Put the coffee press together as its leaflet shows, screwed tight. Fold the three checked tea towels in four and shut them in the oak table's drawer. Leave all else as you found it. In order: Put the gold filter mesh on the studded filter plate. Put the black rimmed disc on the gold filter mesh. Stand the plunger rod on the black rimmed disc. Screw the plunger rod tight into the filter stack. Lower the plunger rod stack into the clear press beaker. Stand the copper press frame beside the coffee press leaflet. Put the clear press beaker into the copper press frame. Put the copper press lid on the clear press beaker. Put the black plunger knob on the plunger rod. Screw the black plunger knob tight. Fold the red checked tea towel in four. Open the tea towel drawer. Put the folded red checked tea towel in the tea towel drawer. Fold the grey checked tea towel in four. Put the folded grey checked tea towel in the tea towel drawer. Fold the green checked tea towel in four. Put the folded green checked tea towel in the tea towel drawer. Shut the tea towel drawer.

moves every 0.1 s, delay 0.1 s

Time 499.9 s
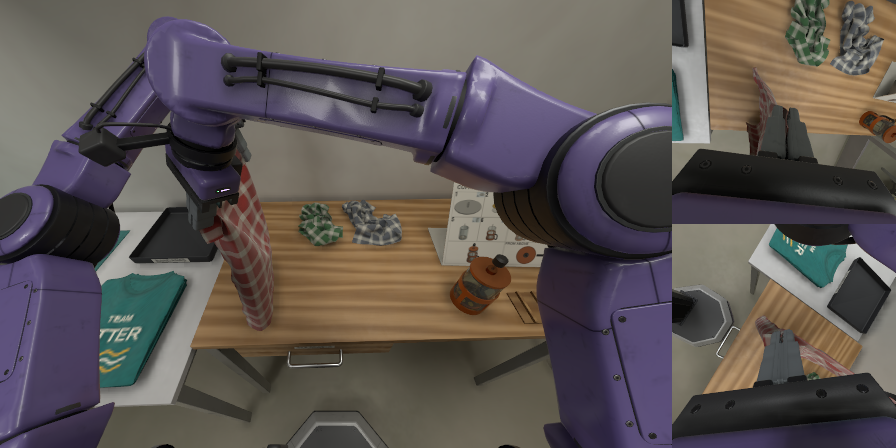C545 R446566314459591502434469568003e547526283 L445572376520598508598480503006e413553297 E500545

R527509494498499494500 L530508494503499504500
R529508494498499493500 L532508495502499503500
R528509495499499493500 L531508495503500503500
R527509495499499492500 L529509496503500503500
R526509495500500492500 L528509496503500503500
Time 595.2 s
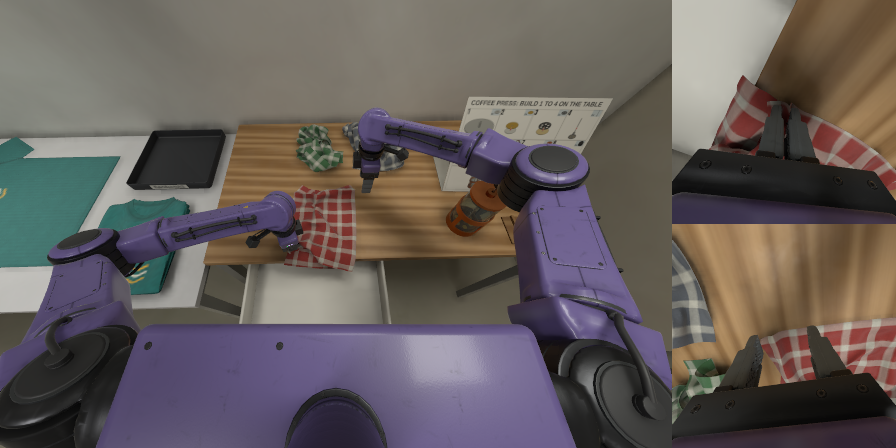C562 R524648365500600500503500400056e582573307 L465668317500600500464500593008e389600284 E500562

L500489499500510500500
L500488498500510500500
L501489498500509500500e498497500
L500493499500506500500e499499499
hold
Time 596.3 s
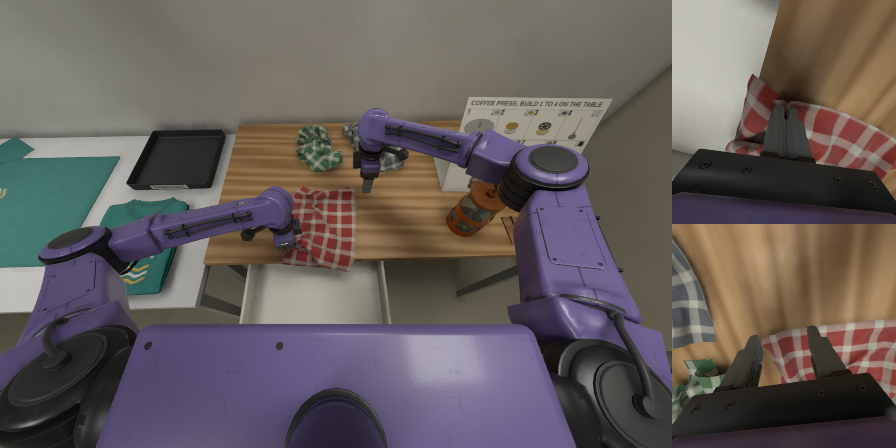C562 R524648364500600500503500400056e582574307 L465662316500600500481500598004e388598284 E500562

L498485497500511500500
L498486497500510500500
L499487497500509500500
L499492498500506500500
hold
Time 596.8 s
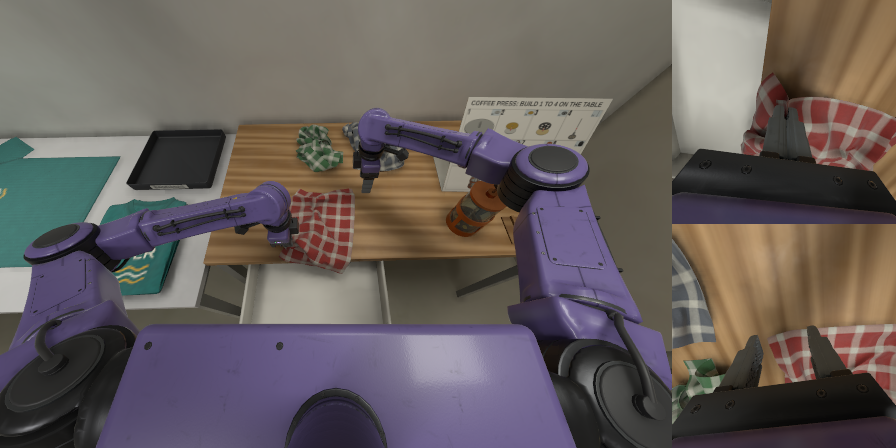C562 R524648364500600500503500400056e582574307 L464656315500600500495500600004e387595284 E500562

hold
hold
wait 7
L500501501 B499500500
L500501503 B497500500
L501501504 B496500500
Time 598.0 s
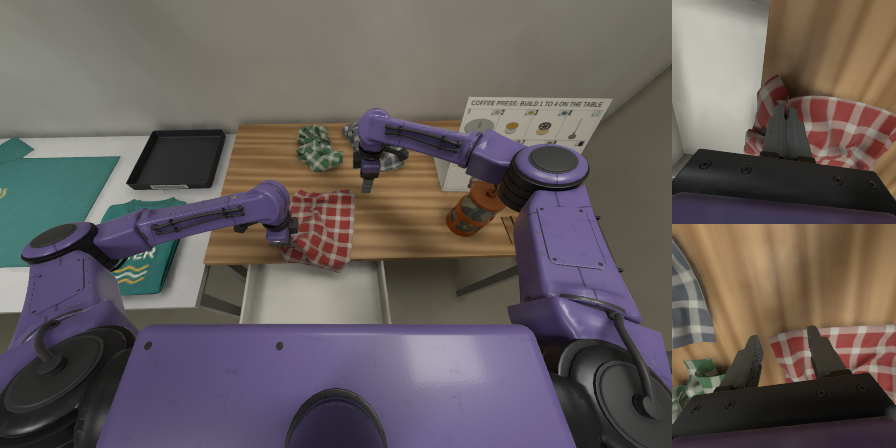C562 R524648364500600500503500400056e582573307 L464655315500600500497500600004e386594284 E500562

L501500505e504504502 B495500500
L501500506 B494500501
R499501500 L500501508 B493500501
L500501509 B492500501
L500501511500501500500 B491500501
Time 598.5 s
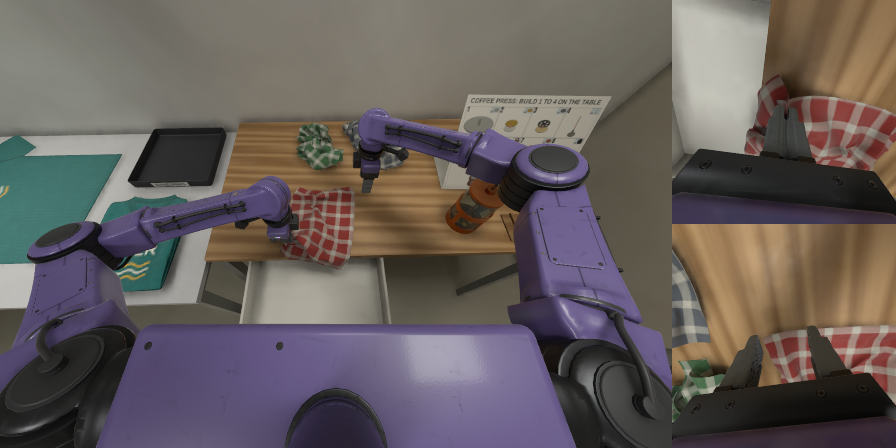C562 R524648364500600500503500400056e582573308 L464655318500600500497500600004e387595285 E500562

L500501512 B489500501
L500500513 B488500501
L500500514 B487500501
R500501500500499500500 L501500515 B487500502
R499501500 L501501516 B486500502
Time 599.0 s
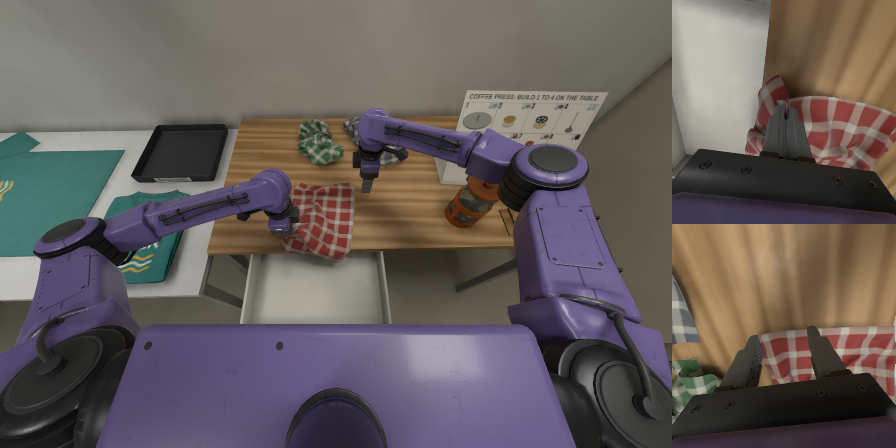C562 R524648364500600500503500400056e582573308 L464655324500600500498500600004e389594287 E500562

L501501517e507503505 B485500502
L501501518e508503506 B484500502
L501501518e508503506 B484500502
L501501519e509502507 B484500502
L501500520 B483500501
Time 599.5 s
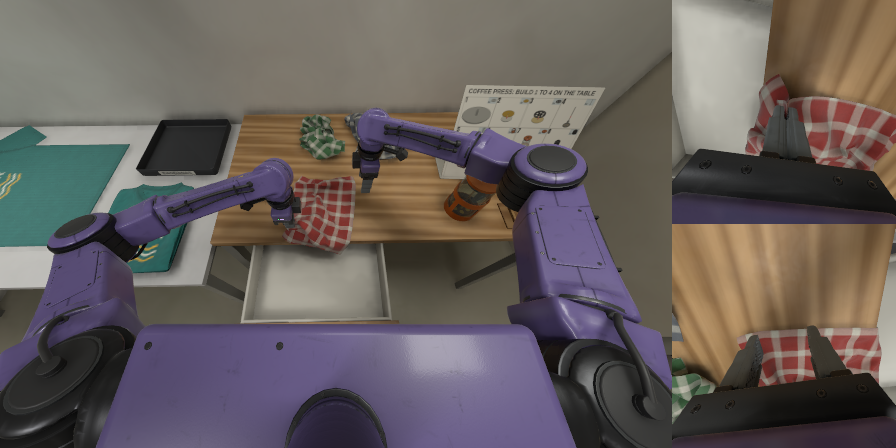C562 R523648365500600500503500400056e582574308 L465655331500600500498500600004e392595290 E500562

L502501521500501500500 B482500501
L502501521 B482500502
L502500521 B482500502
L501500521 B481500502
L501501522e511503507 B481500502
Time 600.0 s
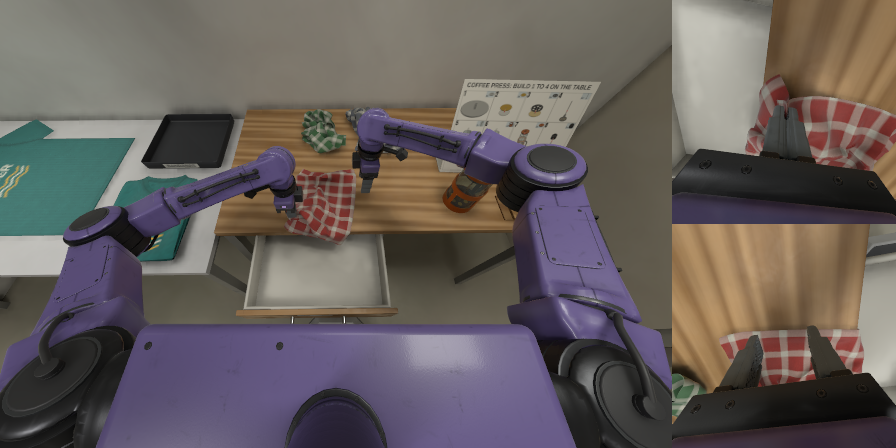C562 R523648365500600500503500400056e582574308 L466655340500600499498501600004e396595294 E500562

L501501521 B481500502
L501501521501501500500 B482500502
L501501522 B482500502
L502500522 B482500502
L502500522 B482500502
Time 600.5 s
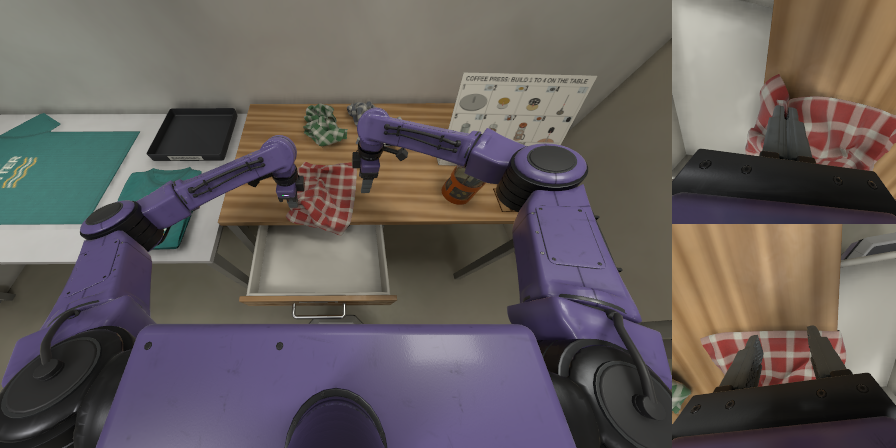C562 R523648365500600500503500400056e582573308 L466655350500600500499500600004e401596297 E500562

L502500520e514503507 B482500501
L502501519 B483500501
L502501519 B484500501
L502501519 B484500502
L501501519 B485500502
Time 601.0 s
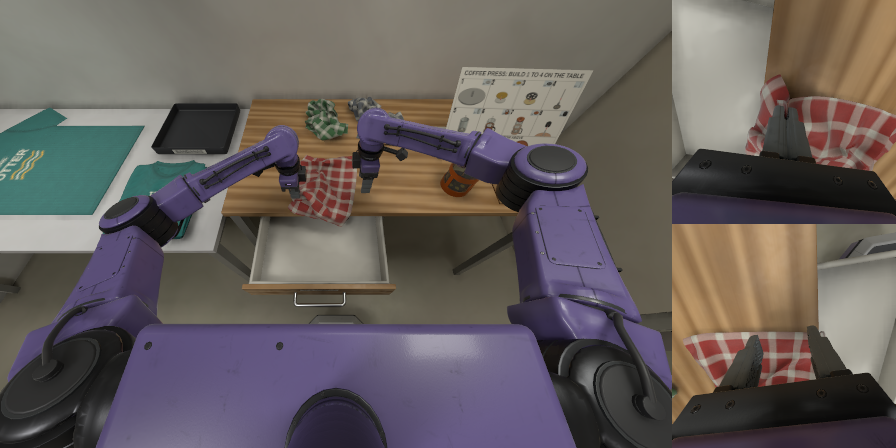C562 R523648365500600500503500400056e582574308 L467655359500600500499500600004e407596300 E500562

L501501516 B486500502
L501500515501501500500 B487500501
R501501500 L502501515 B487500501
L502501515 B488500501
L502501513 B489500501
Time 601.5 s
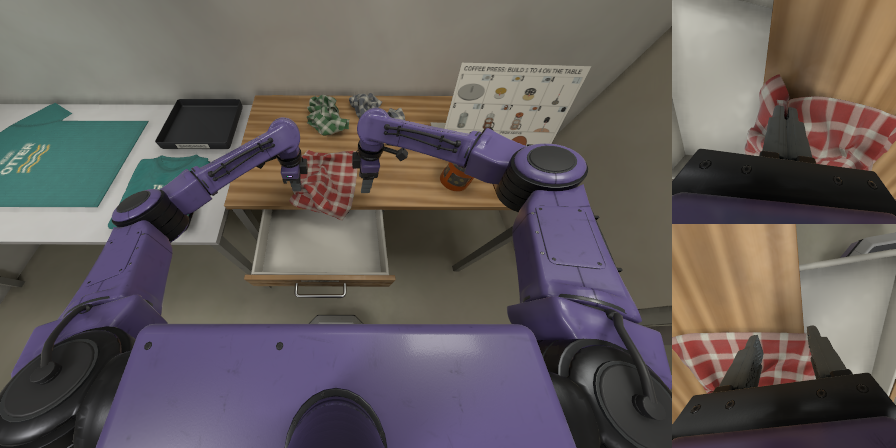C562 R524648364500600500503500400056e582574308 L468655366500600500500500600004e412595303 E500562

L501500512500500500500 B490500501
L501501510e510502503 B491500501
L501501509 B493500501
L501501507 B494500500
R501501500 L501501507 B495500500
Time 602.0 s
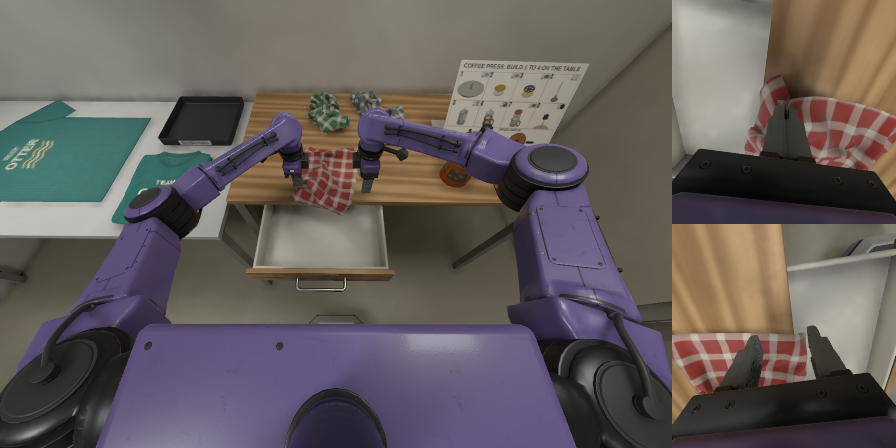C562 R524648365500600500503500400056e582573308 L468655371500600500500500600004e417595304 E500562

L501501506 B496500500
B497500500
L500501502
L500501501500501500500
hold
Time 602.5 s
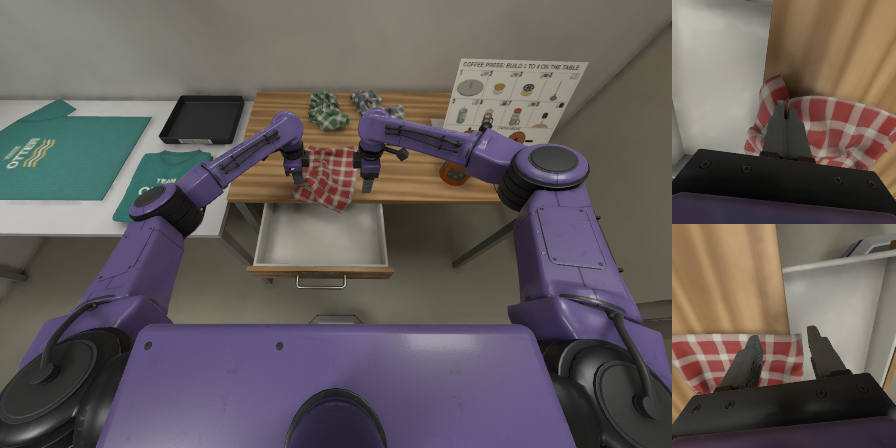C562 R524648365500600500503500400056e582573307 L468655372500600500500500600004e419595305 E500562

hold
hold
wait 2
R500501499500500501500
R499500499500501502500
R498500498501502504500
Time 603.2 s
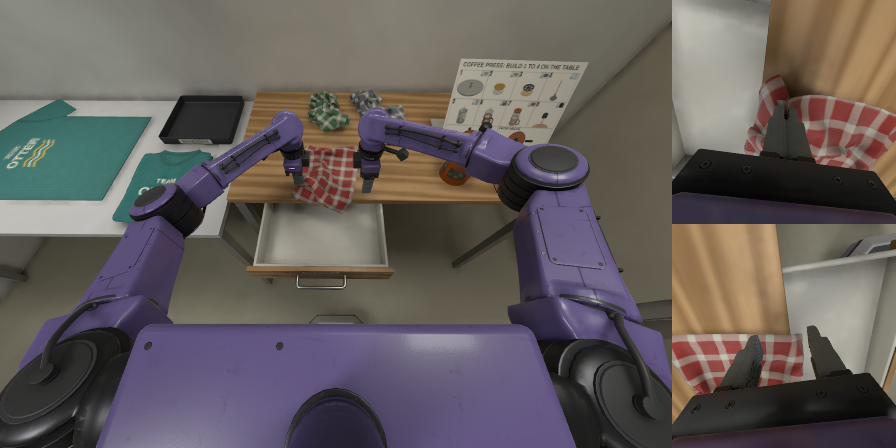C562 R524648364500600500503500400056e582573307 L469655372500600500501500600004e419594305 E500562

R497499497501503506500
R497498496501503508500 L500501499500499500500
R496498495501504510500
R495497494502505512500 L500502500500499500500
R494497493502506514500 L500502500500499500500
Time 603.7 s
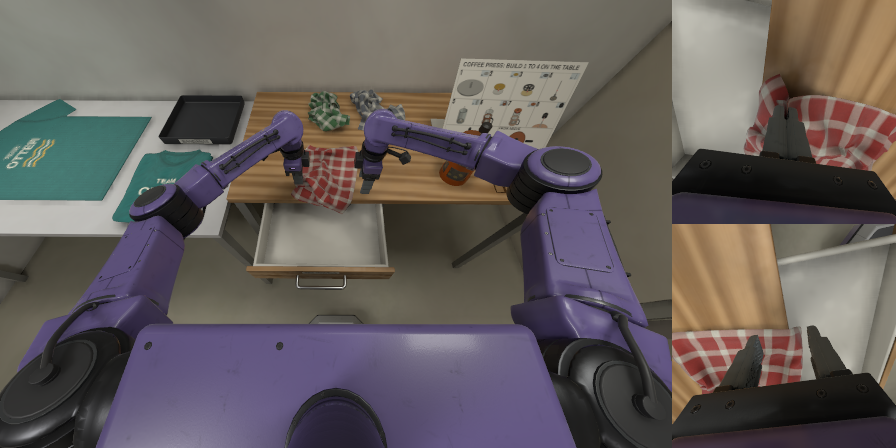C562 R523647363491600502499502400056e587574306 L468655372500600500500500600004e419594305 E500562

R493497492503506516500
R492497492503507517500 L501502499500498500500
R491497491503508518500e527513484
R491497491503508520500 L501502499500498500500
R491497491503509521500 L500502499
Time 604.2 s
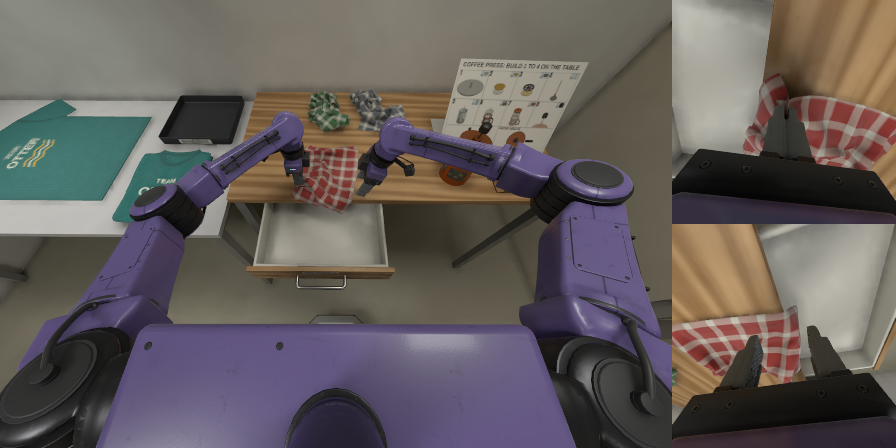C562 R519646360469595508489505401056e598576301 L469656372500600500498500600004e419595305 E500562

R491497492503509522500 L500503499500498500500
R490497492503509522500 L500503499
R490497492503509522500 L500503499500498500500
R490497492504509522500 L500503498500498500500
R491497492503509521500
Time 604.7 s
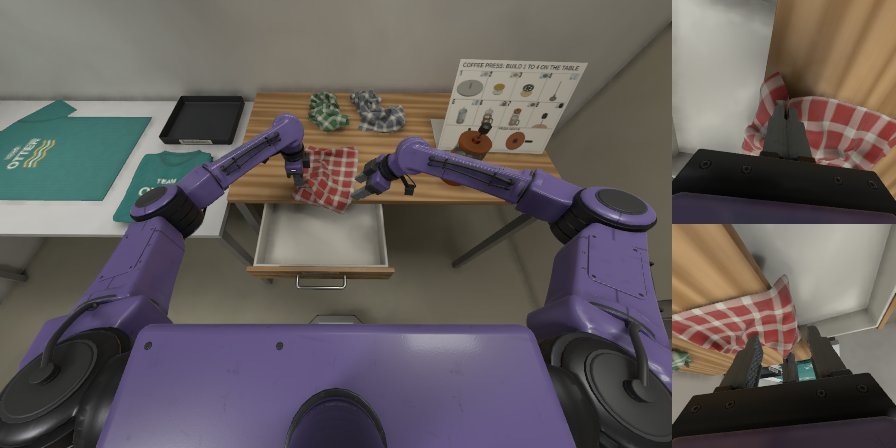C562 R515644356443580518474503403056e608583292 L469657372500600500495500600004e419595304 E500562

R492497492499510519500e514516482 L500503498500498500500
R492498492494512517500
R491500492490513515500 L500503499500498500500
R491502492487514514500 L501503499500498500500
R490503492485513513500 L501503499500498500500
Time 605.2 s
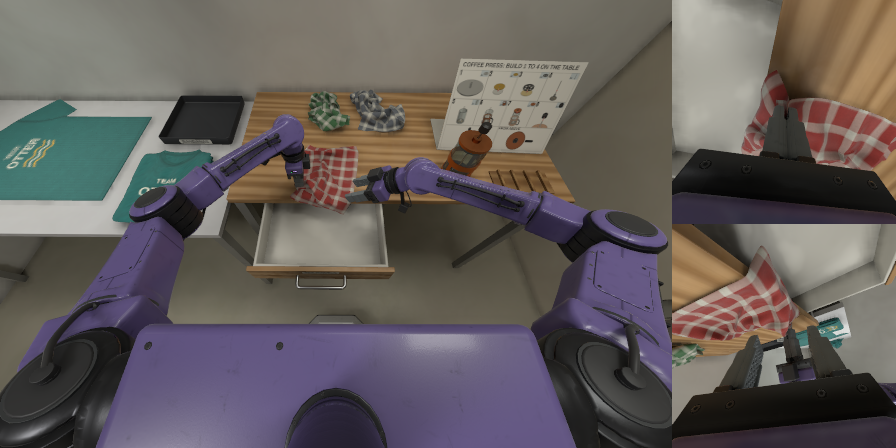C562 R512643353427562527459491409056e614588285 L469657371500600500493500600004e419595304 E500562

R490503492485513512500 L501504498500498500500
R489504493485513512500
R489505493485514512500 L500504499500498500500
R488506494485514512500 L500503499
R487507494485514512500 L500504498500498500500
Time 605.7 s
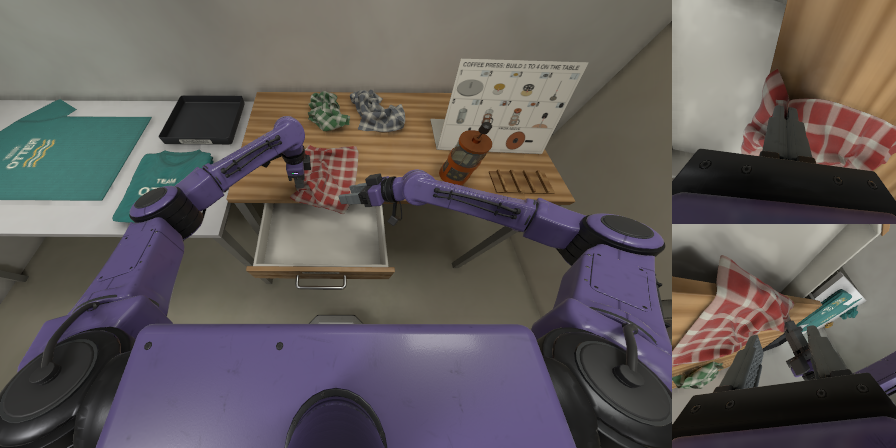C562 R507644350421554530446463424056e614589285 L469658371500600500490500599004e419595304 E500562

R486508495485513512500e495506503 L500503498500498500500
R486509496485513513500 L500504498500498500500
R486509496485513513500e493506505 L500503499500498500500
R485509496485514513500e493510503 L501504498
R484510496485514512500e493527494 L500504498500498500500
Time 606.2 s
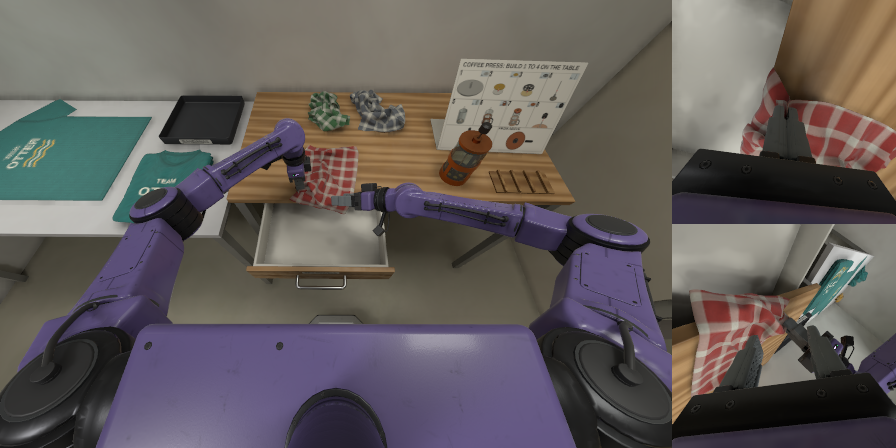C562 R501647348418547534442438447056e612591286 L469660370500600500487500599004e419596304 E500562

R483511496485514512500 L500504498
R484513498485514512500 L500504498500498500500
R485513499486514512500 L501504498
R484514499486514512500 L501504498500498500500
R484514499486514512500 L501504498
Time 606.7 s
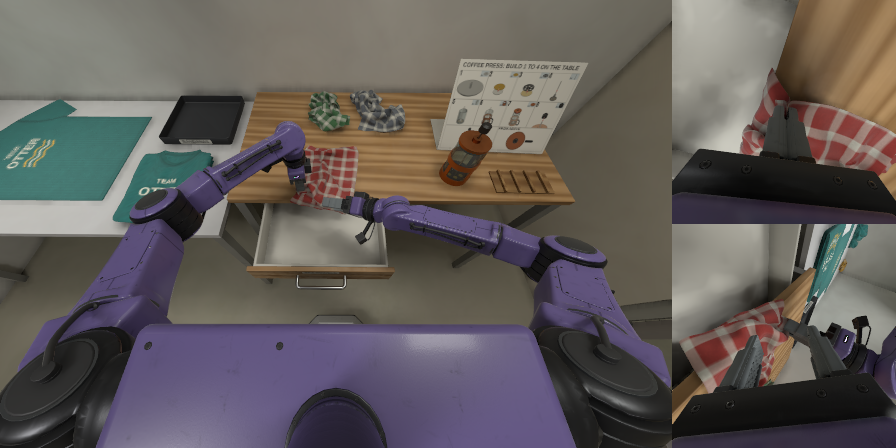C562 R494651347418540541447419475056e608607281 L469661369500600500484500599004e418596304 E500562

R485514500486513511500 L500504498500498500500
R485514500487512510500 L500504498
R486513500489511510500 L500504498500498500500
R487513499489511509500
R489511500491510508500 L500503498
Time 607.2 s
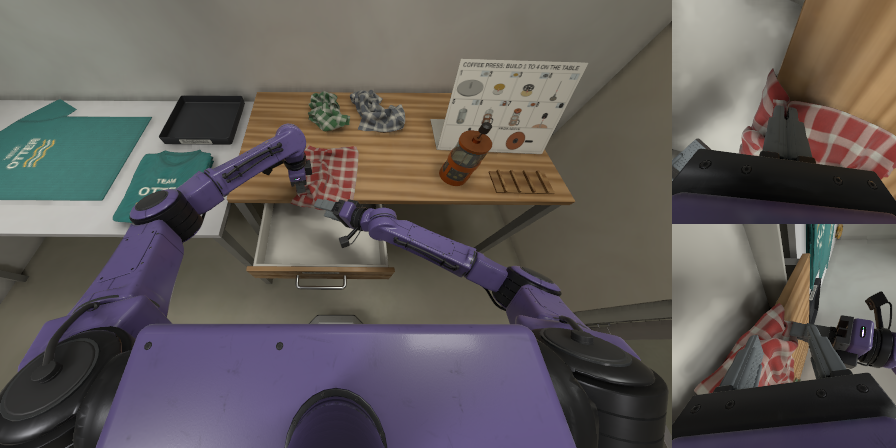C562 R487657347420536548459409501056e599624271 L470663369500600500482500598004e418597303 E500562

R490511500492508507500 L500503499500499500500
R491509500493507506500 L500503499
R493508500494505505500 L501503499
R495506500496504503500 Le500504498
R497504500498503502500
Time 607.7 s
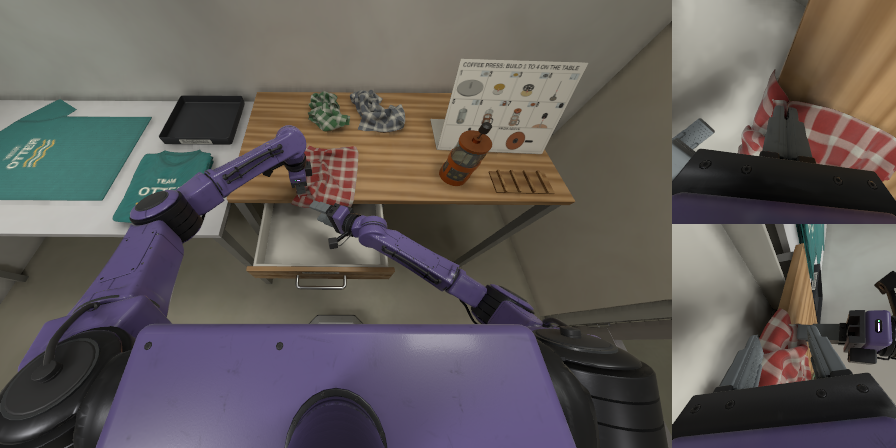C562 R483661346423534553470406517056e590633264 L470664368500600500481500598004e418597303 E500562

hold
L499501500500499500500
hold
hold
L500501500
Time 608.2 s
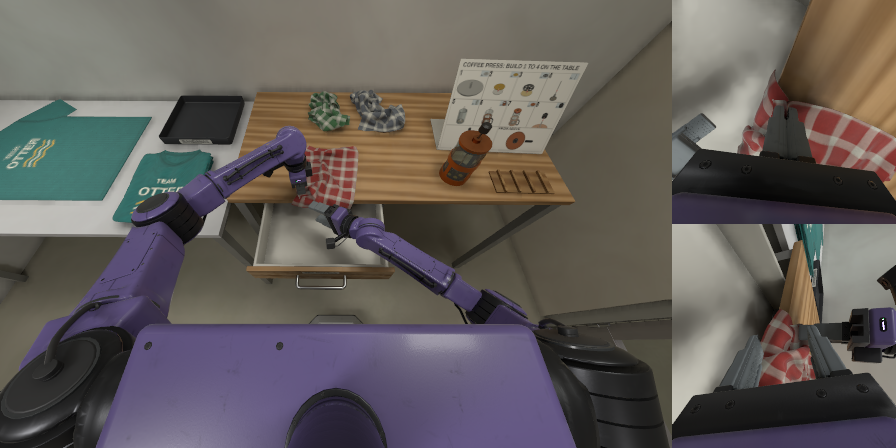C562 R482662347424534555472406520056e588635262 L470664368500600500480500598004e418598303 E500562

hold
R500501500500500500494
R498502501
R496503502500500501500 L500502502
R493506504501500502500 L500504504500499500500
R491509506502501503500 L500506506
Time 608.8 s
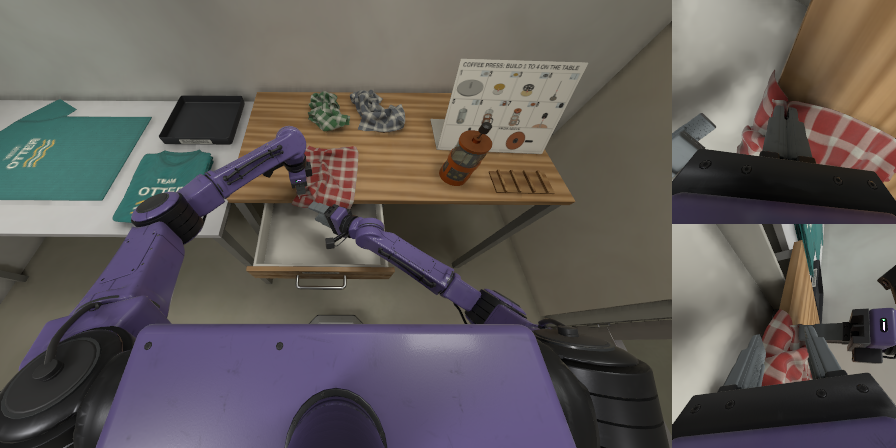C562 R482662347424534555472406520050e587635263 L470664368500600500480500598004e418598303 E500562

R489510507502501503500 L500506506500498500500
R487510507502502503500 L500506507501498500500
R487510507503501503500 L500506507501497500500
R487511507503501503500 L500506506501497500500
R489510507503501503500 L501505505500497500500
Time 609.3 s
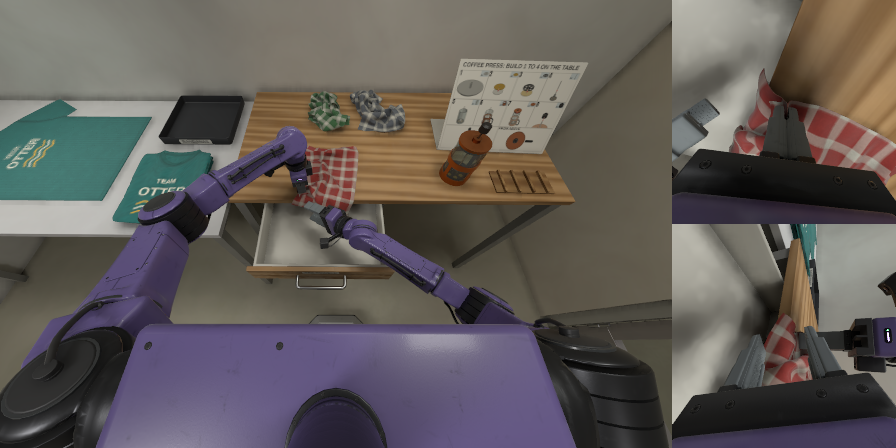C562 R477666350423529557477404517050e582636264 L470666371500600500477500597004e421598304 E500562

R492509506 L500504505500497500500
R494506503501501502500
hold
hold
hold
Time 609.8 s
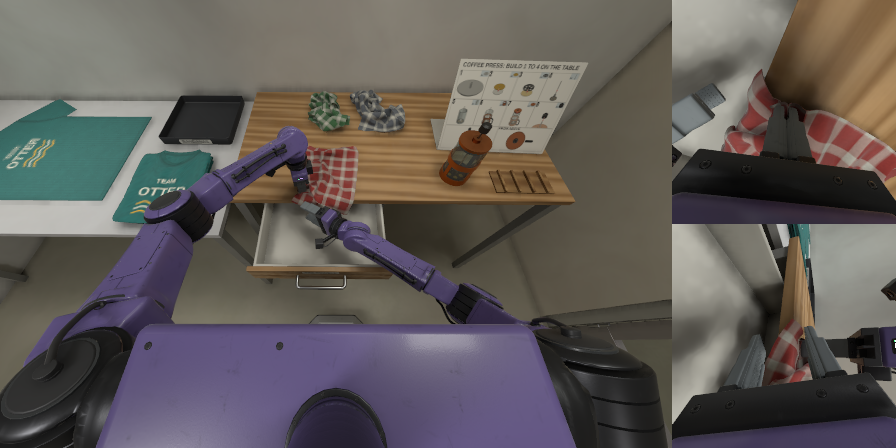C562 R473669352423524559481403515050e578636266 L470667373500600500474500597004e423598304 E500562

R500501501
R496501504
R492501507
R487501511
R485502513
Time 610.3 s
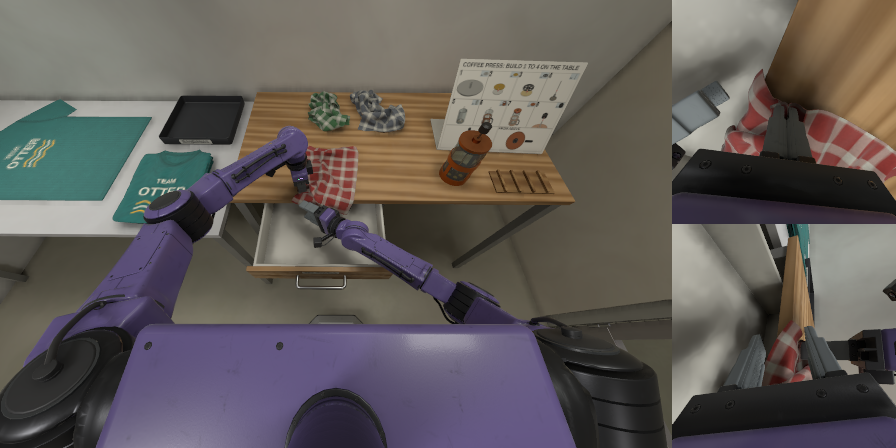C562 R472669353423524559481403515050e577636267 L470667373500600500474500597004e423598304 E500562

R483503515
R483503515
R484502513
R487502510
R493501506500501500500
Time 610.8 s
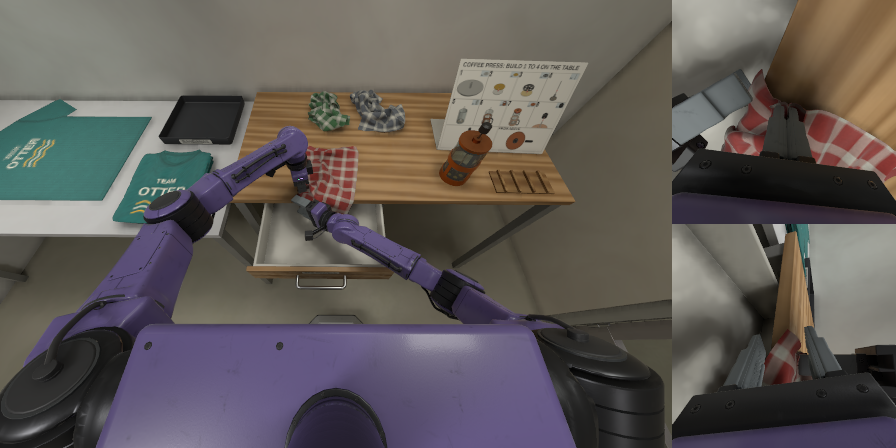C562 R465669359423524559481403515050e569634274 L470667373500600500474500597004e423598304 E500562

hold
hold
R500501500
hold
R500501500500500500484
hold
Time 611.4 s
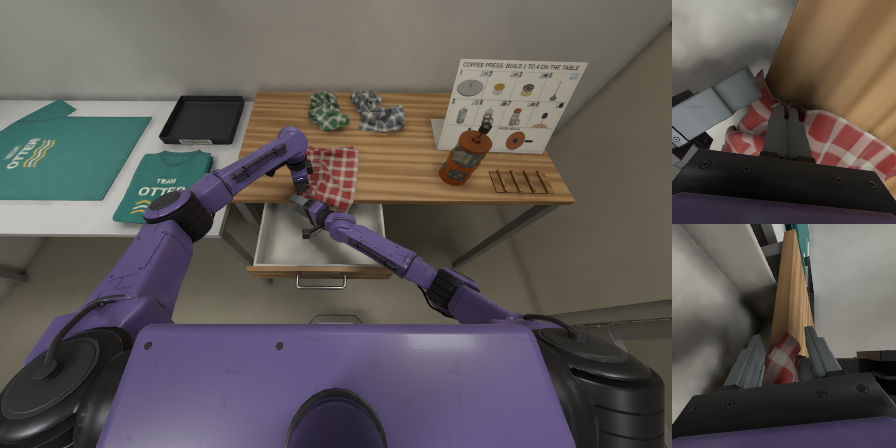C562 R463669360423524559481403515050e567634275 L470667373500600500474500597004e423598304 E500562

R501499499500500500477
R502499498
R503499498
R502500498
hold
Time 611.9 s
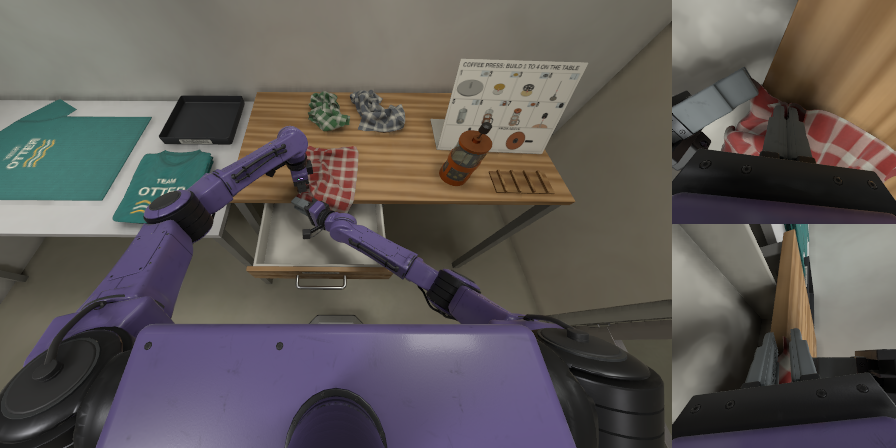C562 R464669360423524559481403515019e567634274 L470667373500600500474500597004e423598304 E500562

hold
R500501500500500500491
R500501500500500500491
R500501500500500500493
R500501500500500500495
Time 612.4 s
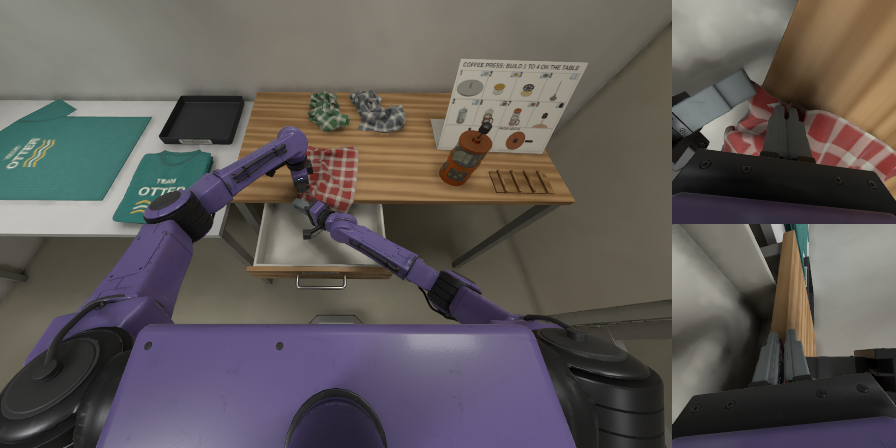C562 R464669360423524559481403515009e568634274 L470667373500600500474500597004e423598304 E500562

hold
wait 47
L500500500
L500499500
L500498500
L500498500
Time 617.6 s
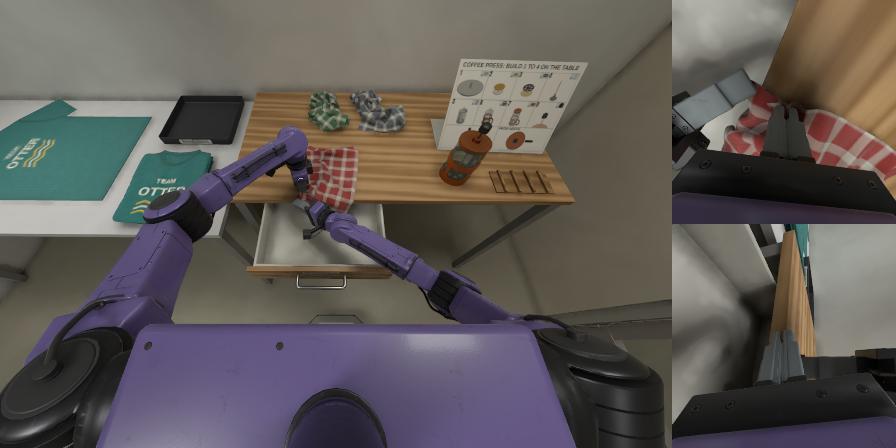C562 R464669360423524559481403515002e568634274 L470667373500600500474500597004e423598304 E500562

hold
L500499500
hold
hold
hold
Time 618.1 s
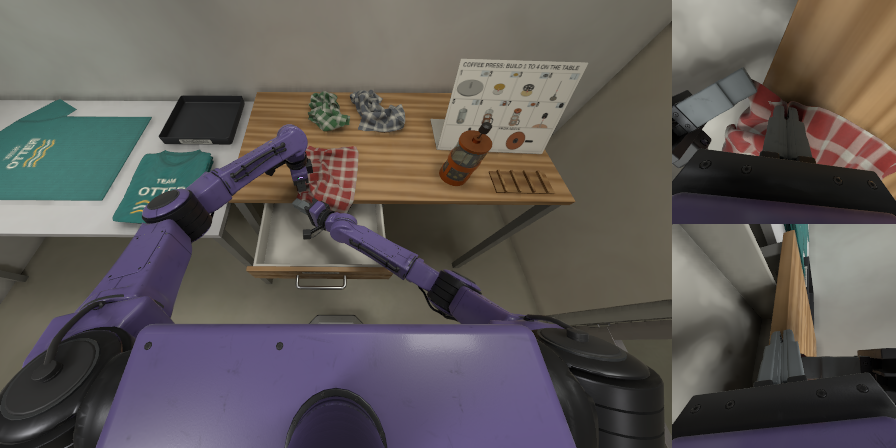C562 R464669360423524559481403515002e568634274 L470666373500600500474500597004e423598304 E500562

L501500501
L501498501500501500500
L501496502500502500500
L501495502500503500500
L500495503500503500500
L501495503500503500500
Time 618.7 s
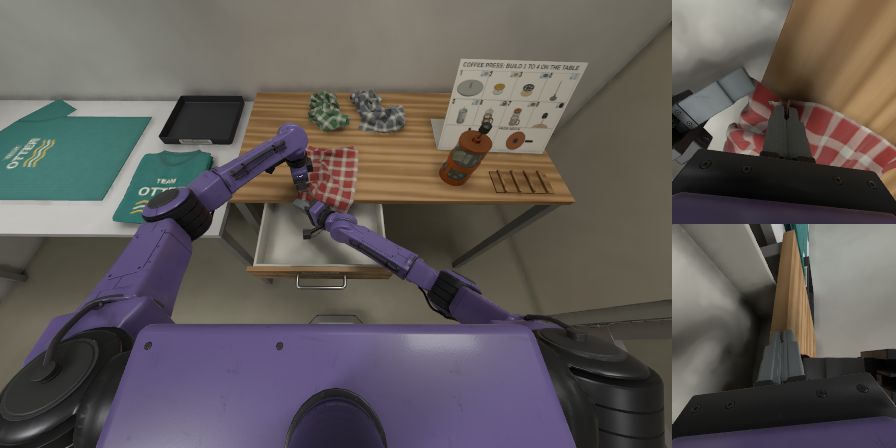C562 R464669360423524559481403515002e568634274 L470664373500600500476500597004e423597305 E500562

L500495503500503500500
L501495503500503500500
L501495503
L501494504500502499500
L501494504500502499500
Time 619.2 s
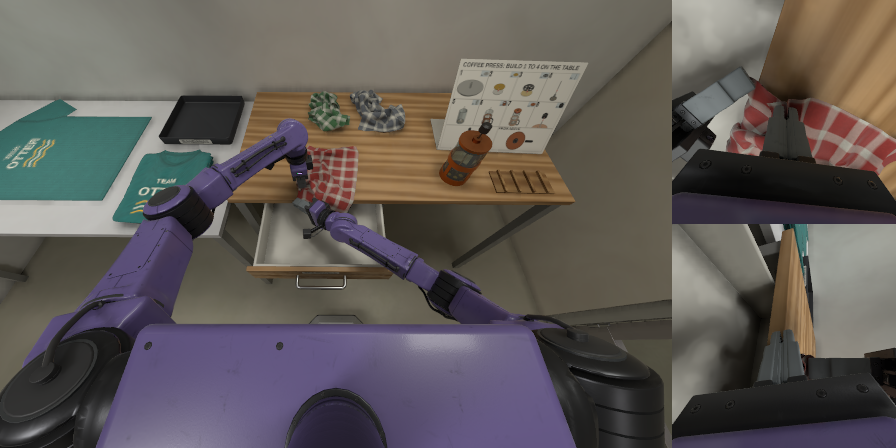C562 R464668360423524560481403514003e568634274 L470662374500600499480500598004e424596305 E500562

L500494504
L501496504501502500500e502501500
hold
L501498503
hold
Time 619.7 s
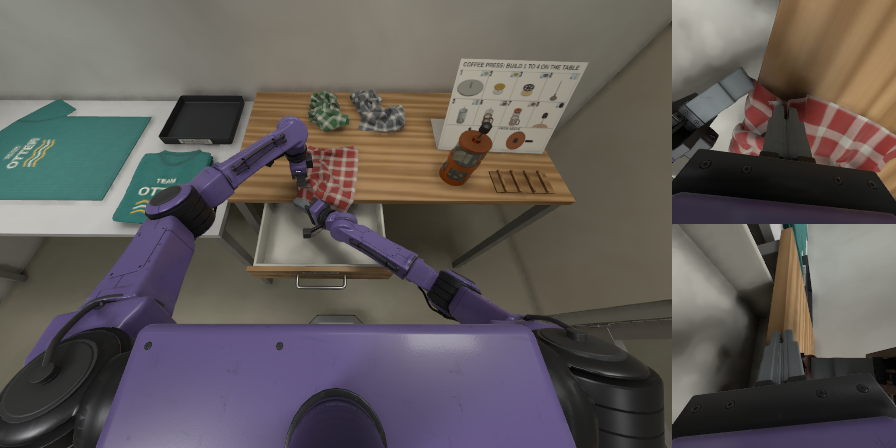C562 R464668361424523560481403514003e567634274 L470661375500600498483502599004e425596306 E500562

hold
hold
L500498503501500499503
hold
hold
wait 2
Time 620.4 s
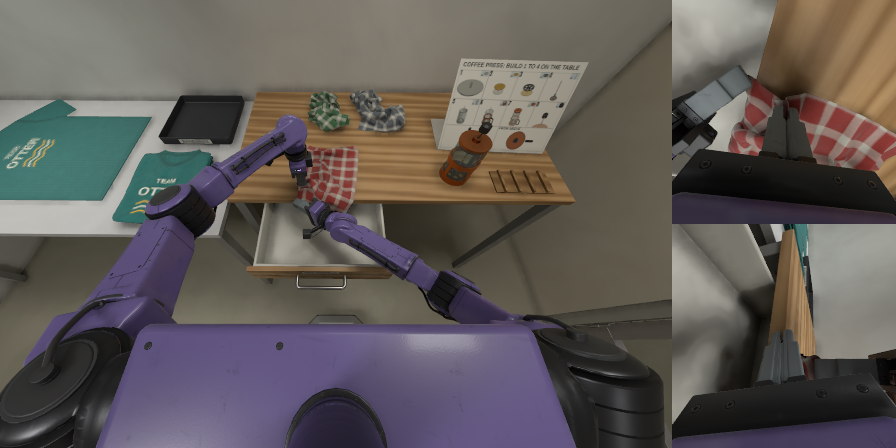C562 R464668360423524560481403515003e567635274 L470661375500600499484501599005e425596305 E500562

hold
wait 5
L500501499
hold
hold
hold
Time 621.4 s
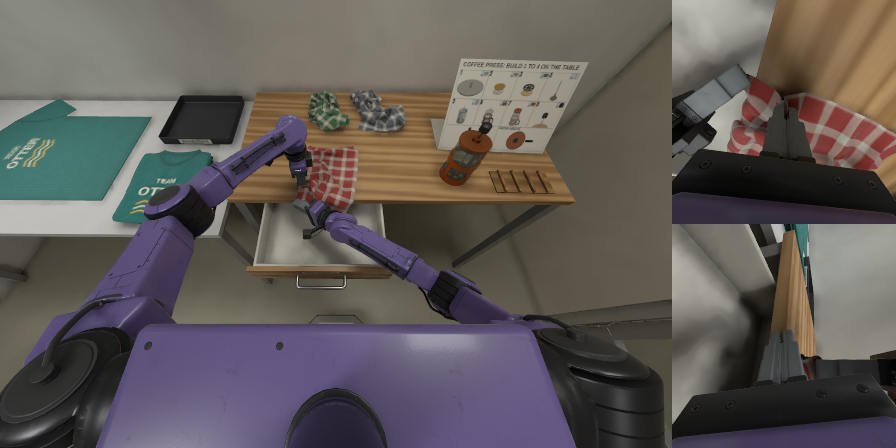C562 R464669360423524559481403515002e568634274 L470660375501600499483501599004e424596305 E500562

L500501500500500501495
hold
hold
hold
L500498500501502499500
L499496499501505499500
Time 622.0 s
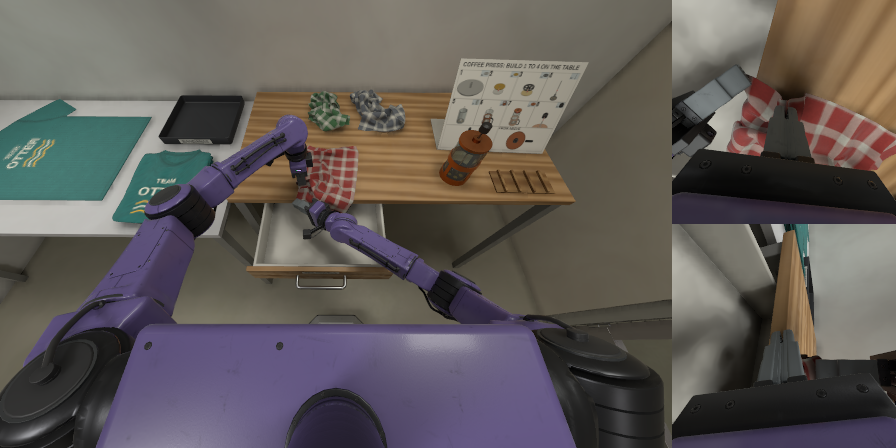C562 R464669360423524559481403515002e568634274 L470661375500600499483501599002e425595306 E500562

L497493499501507500500
L497493499500508500500
L497493500500508500500
L498493500500508500500
hold
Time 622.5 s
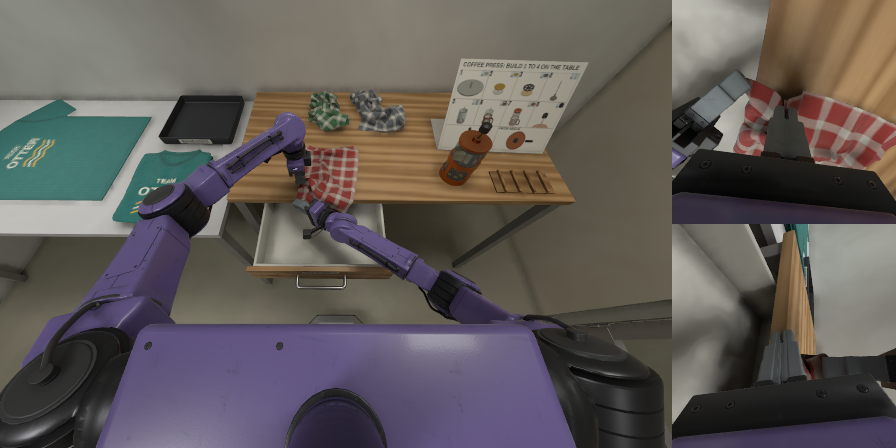C562 R464669360423524559481403515002e568634274 L469658375500600500493500600002e423595305 E500562

hold
hold
hold
R500502500500500500540
R500504500
R500505500
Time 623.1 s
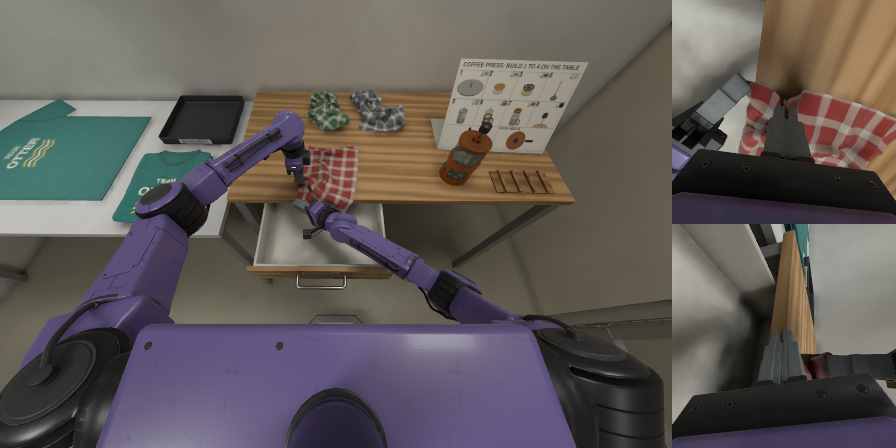C562 R464669360423524559481403515011e568634274 L469656375500600500497500600002e422594305 E500562

R501505498
R506503492
R514501485
R523499478500499499500
R529496474500498499500 L500500499
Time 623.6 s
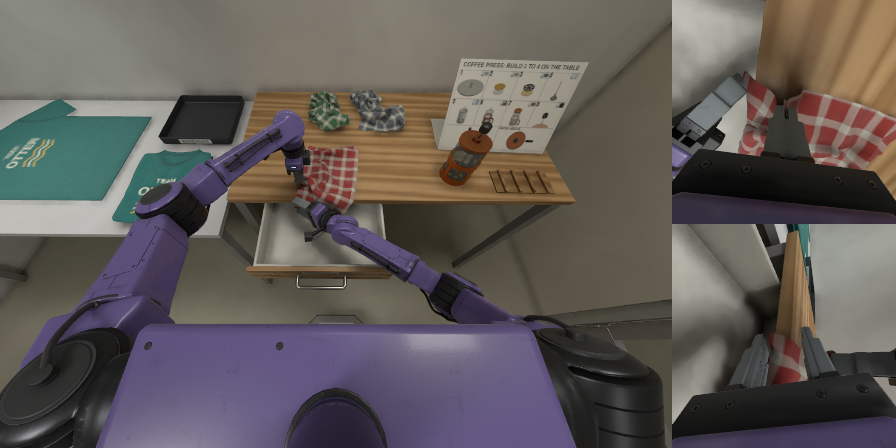C562 R466670357423524559481403515042e570635272 L469657375500600500497500600002e422594305 E500562

R534495473499498498500e540499480
R535493475498498498500e542495483
R533491480498498497500e539492488
R527492484498498498500e533491492
R517494490e521493496 L500501500
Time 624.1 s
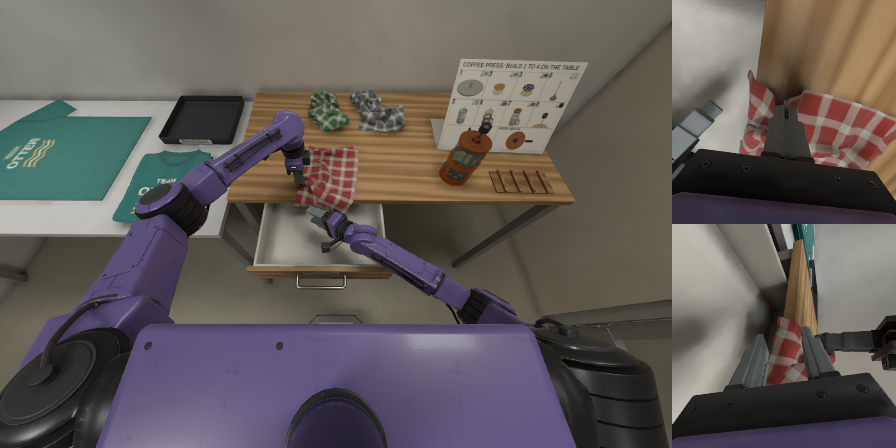C562 R480667347423528557478404516042e585636263 L469656375500600500497500600002e422594305 E500562

Re510496499
R501500499500499500500
hold
hold
hold
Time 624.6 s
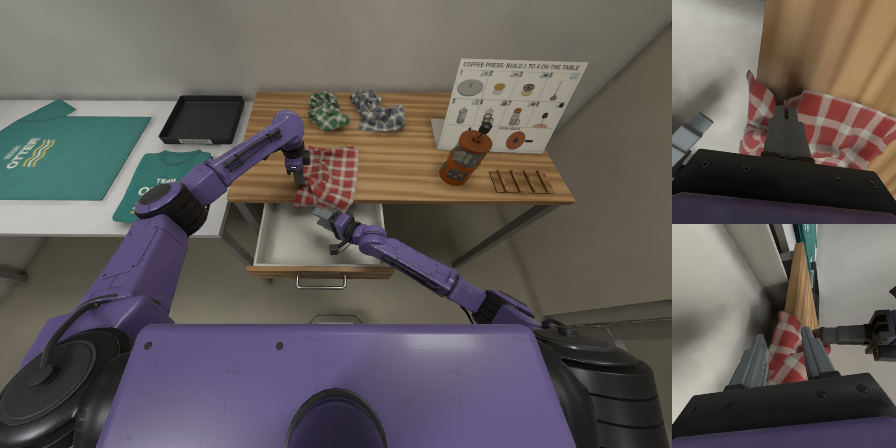C562 R484666345422529555476404517042e591633262 L469656375500600500497500600002e422594305 E500562

L500501497500501500500
L499501493
L497502487500502500500
R500501500 L497503482500502500500e483506493
L496504480500503500500e482507492
